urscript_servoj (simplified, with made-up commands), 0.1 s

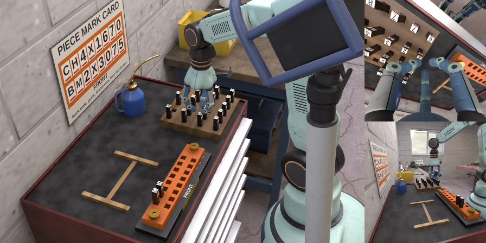R joints 25 -1 115 6 58 -119, 337 -148 116, 1 2 -100, -2 100 2, 20, tips 0 -18 147, 16 9 147, -16 9 146. Torso joints 266. Base. Camera -55 838 933, 32 -70 -64, -92 -40 -2
servoj([0.4371, -0.0168, 2.0113, 0.0977, 1.0198, -2.0722])
rq_move(219)
set_thumb([0.000, -0.018, 0.147])
set_index([0.016, 0.009, 0.147])
set_middle([-0.016, 0.009, 0.146])
set_torso([0.266])
set_base([0.000, 0.000, 0.0000])

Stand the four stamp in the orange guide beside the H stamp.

servoj([0.5495, 0.0516, 1.9350, 0.0942, 1.0278, -2.1725])
set_index([0.015, 0.008, 0.147])
